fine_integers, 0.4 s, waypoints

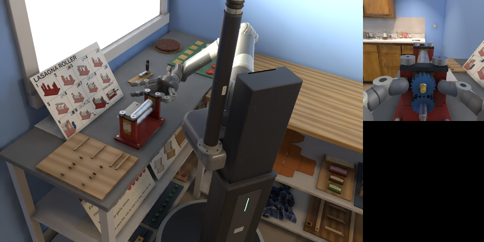R 397 207 976, -65 76 0, 76 65 -3, 44, tips 0 -35 158, 30 120 161, 0 33 160, -30 125 157. Base. Camera -829 659 1870, 71 -35 -62, -39 -92 8
39711,20719,97617,-6924,-14495,-6491,4446,0,-3510,15777,3034,11975,16146,0,3266,16027,-3034,12471,15703,0,0,0

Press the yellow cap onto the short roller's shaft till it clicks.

40925,19266,97626,-6983,-14608,-6457,4486,0,-3490,15797,3034,12475,15646,0,3300,16039,-3034,12454,15735,105,2,-2
